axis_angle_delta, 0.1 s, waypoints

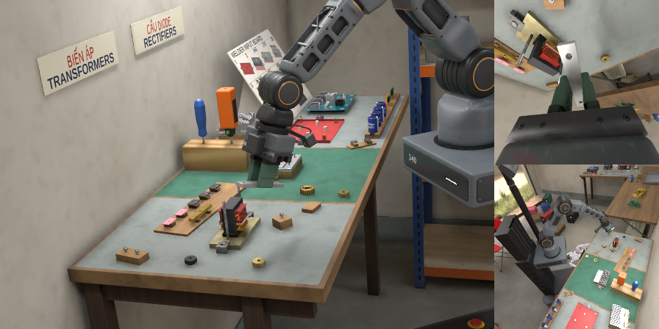R 602 90 140, 34 6 -94, -41 91 -9, 19. Base. Camera 948 1360 644, -23 -91 -33, -95 28 -10

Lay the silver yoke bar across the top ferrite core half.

position: 3.5 -4.0 0.7; rotation: -0.33 0.37 0.87 21.8; gripper: 1.1
base: 0.0 0.0 0.0
